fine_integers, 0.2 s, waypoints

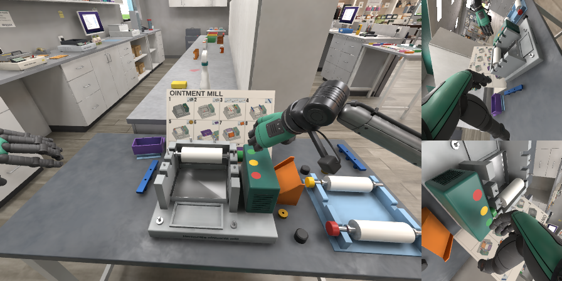R 565 -153 1031, 67 -36 -65, 10 91 -40, 65, tips 15 7 124, 21 87 125, 4 87 125, -12 88 122, -27 89 109. L 397 402 1063, 50 -4 -86, -32 92 -23, 96, tips 15 12 123, 21 -106 124, 4 -106 125, -13 -107 122, -28 -104 102. Base. Head 3 30. Camera 135 4 1339, 82 4 -58, 5 -100 0
56462,-15254,103137,-712,23392,-5360,6522,1501,664,12449,2128,8682,12511,389,8690,12539,-1217,8786,12180,-2713,8890,10887,39671,40194,106303,-5176,25767,-1947,9600,1504,1202,12308,2111,-10568,12423,397,-10622,12529,-1255,-10688,12155,-2813,-10438,10222,0,0,0,479,5169

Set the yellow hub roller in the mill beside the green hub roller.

56676,-19290,102057,2351,23887,-4315,6522,1494,621,12487,2134,8743,12512,384,8751,12535,-1219,8727,12180,-2703,8897,10883,39671,40194,106324,-5176,25765,-1932,9600,1502,1195,12310,2112,-10563,12425,397,-10616,12531,-1257,-10692,12153,-2814,-10435,10223,3,-4,-1,479,5169
